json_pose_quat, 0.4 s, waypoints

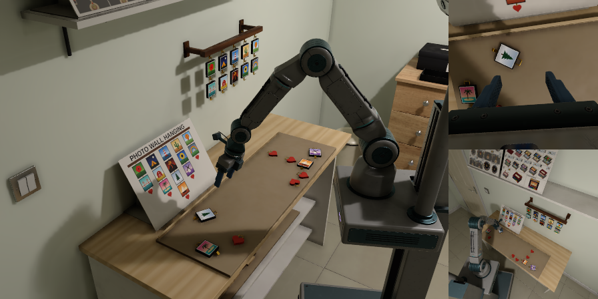R 587 -4 168, 29 -5 -96, -43 -90 -8, 71. Base. Camera 388 1290 1061, 13 -85 -50, -99 -14 -1
{"arm": {"position": [0.587, -0.004, 0.168], "rotation": [0.007, -0.963, 0.226, -0.147], "gripper": 0.071}, "base": [0.000, 0.000, 0.000]}

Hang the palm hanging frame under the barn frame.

{"arm": {"position": [0.617, 0.139, 0.102], "rotation": [0.001, -0.972, 0.236, -0.016]}}
